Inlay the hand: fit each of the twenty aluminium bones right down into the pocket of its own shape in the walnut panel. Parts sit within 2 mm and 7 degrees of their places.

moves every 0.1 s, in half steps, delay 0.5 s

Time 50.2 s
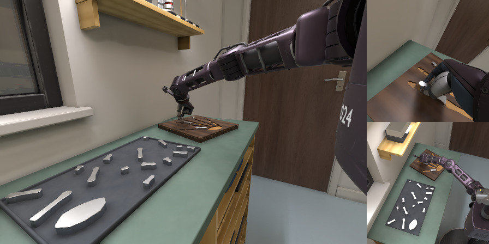C515 R494552465474594520560500580003t513527605i514547606m506537559r492534552l482534547e537493388

R501514496
R502510498
R504506497
hold
hold
hold
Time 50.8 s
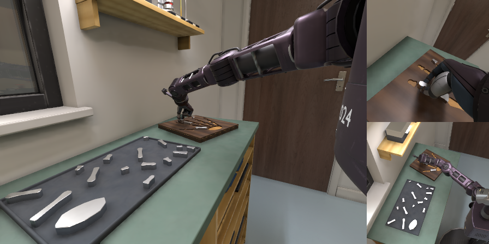C515 R494555465475595519564502577003t513527605i514547606m506537559r492534552l482534547e531497386

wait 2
R501500496t500502499i500498499
Rt501500500i500499500
Rt500498500i500502500
R502500498t500496500i500504500
R502498498500502500500t499490500i499513500m500500501r500500501l500500501
R502494498t500489499i499515499m500500502r500500502
R502486498t500491500i499514499
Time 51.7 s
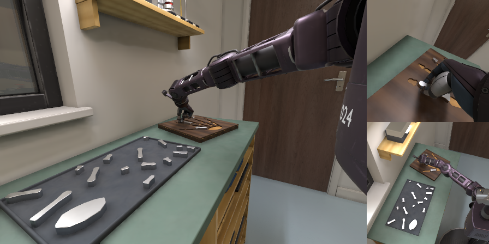C515 R494556465475595519564502576003t513527605i514547606m506537559r492534552l482534547e530498385

R501476496t500499500i499507499m500500502l500500501
R495464487500498500500t500503500i500500501m500500502r500500501l501499502
R489460476500496500500i500497501
R476466456500490500500i500496501e541450518
R461474433500486500500
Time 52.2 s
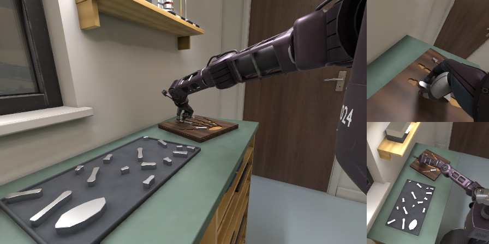C515 R494556465475595519565502576016t512518605i513557605m506537559r492534553l482534548e529498384

R446486409500480500500
R435492393500478502500
R429498384500476502500
R429498384500476500500e487484495
R427498385500474500500e474484491
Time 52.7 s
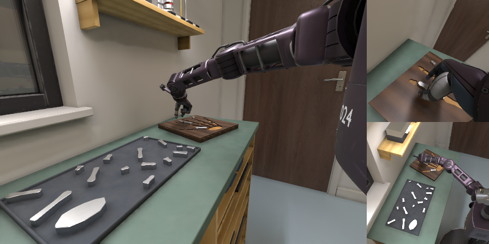C515 R492550462475595518563502577018t513518604i513562606m506536562r492534555l482533550e536490388

R426498383500474500500
R427500385500476500500
R429500384500476500500
R429500386500476502500e444490475
R429498386500476502500e438480468
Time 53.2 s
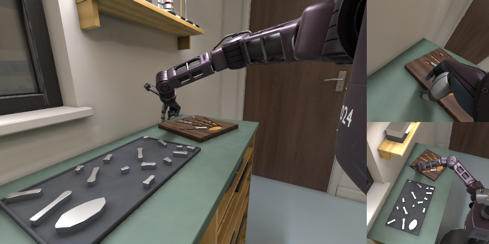C515 R476547436471595514547501588017t513518604i512560606m506536562r492534555l483533550e539484390

R429498386500476500500e437478462
R429498384500474500500e434494459
R429498384500474500500e435498454
R429498384500476500500e434494446
R429498384500476500500e429486435
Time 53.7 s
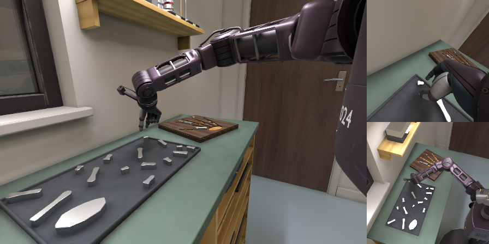C515 R458547407468595508527500596017t513518604i512560606m506536562r492534555l483533550e528482385

R429498386500476502500e433494432
R430498388500476502500e443502434
R429502386498474500500e442518430
R429512386500474500500e448526425
R431526388500476500500e451542420
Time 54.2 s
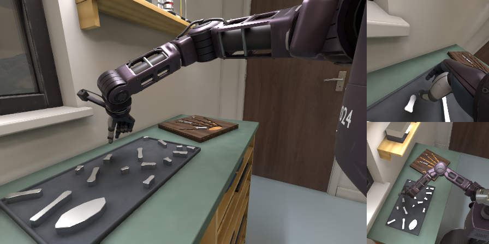C515 R440547378467595502506500600017t513518604i512560606m506536562r492534555l483533550e511479374

R438532401500480502500
R451532422500484502500
R468524445500488502500
R481516467500492502500
R493508485
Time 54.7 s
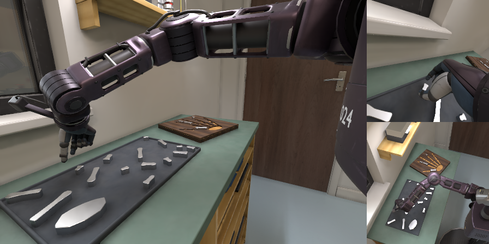C515 R422548350468595495485500599017t513518604i512560606m506536562r492534555l483533550e496481356

hold
hold
hold
hold
hold
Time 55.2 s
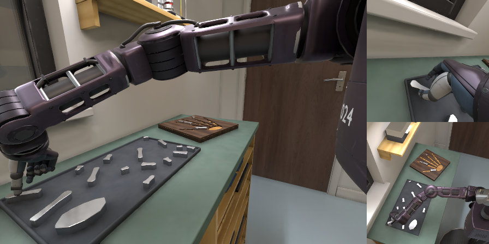C515 R411555331468594491472500596017t513518604i512560606m506536562r492534555l483533550e489490340

hold
R500498500
R500500500
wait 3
R502510500t500504500i500493499
R502520500
